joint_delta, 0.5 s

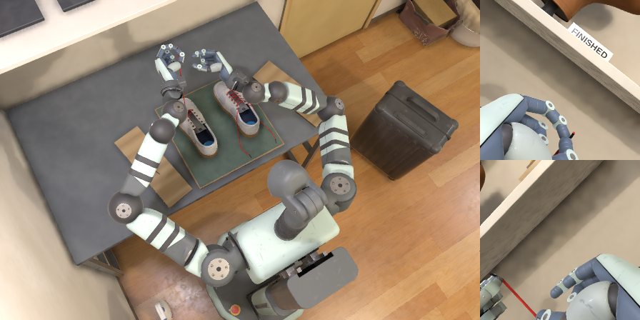R joints 81 37 122 107 19 40 -3, 615 -24 1195, 44 89 12, 89 -45 4, 9, tips 13 24 105, 13 54 105, 5 37 63, -8 34 56. L joints 111 33 101 93 35 34 22, 641 16 1251, 51 -86 -1, -86 -51 -1, 0, tips 16 -33 91, 19 -43 92, 6 -38 53, -9 -36 47. Torso joints 639. Base. Camera -30 280 2260, 27 -23 -94, -51 -86 6

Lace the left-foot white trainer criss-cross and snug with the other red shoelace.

R523449496466515540522501t500500500i500501500m500500500r500500500 L494504494508489505496500t500491495i498507496m500500500r500500500 B500500500
